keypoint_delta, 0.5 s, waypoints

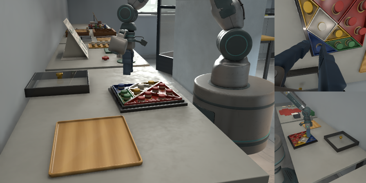R -45 297 1106, -2 100 -9, -19 -9 -98, 31. Base. Camera 394, 0 33 94, 100 0 0

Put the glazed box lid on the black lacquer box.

R502499498500500500500500500 B508456500
